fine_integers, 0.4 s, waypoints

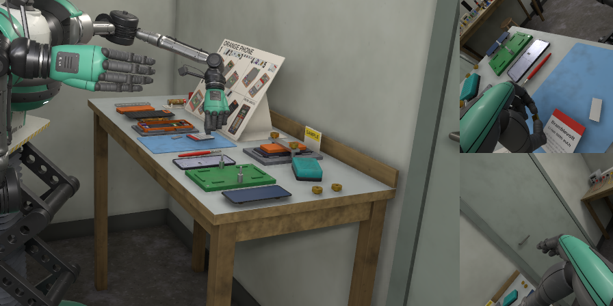R 394 -346 1167, 54 82 -20, 84 -54 9, 96, tips 15 -12 123, 21 106 124, 4 106 125, -13 107 122, -28 104 102. L 492 329 849, -6 6 -100, -19 98 7, 4, tips 18 -32 107, 18 -59 108, 6 -44 69, -10 -41 61, -22 -40 55. Camera 645 -1410 1354, -4 95 -31, 100 7 7
39371,-34615,116714,-17872,-10663,-15396,9600,1495,-1202,12307,2111,10563,12425,395,10632,12533,-1254,10667,12163,-2814,10435,10223,49243,32940,84883,3034,-30736,-1014,396,1775,-3237,10686,1813,-5911,10819,619,-4355,6858,-954,-4116,6127,-2150,-4040,5540

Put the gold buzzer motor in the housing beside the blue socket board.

39363,-34603,116720,-17860,-10675,-15386,9600,1492,-1200,12307,2112,10562,12425,393,10631,12533,-1256,10666,12164,-2815,10434,10224,42262,34432,86018,-3763,-29559,-1043,16,1778,-3489,10562,1871,-5714,10724,612,-4356,6880,-964,-4064,6162,-2109,-3959,5597
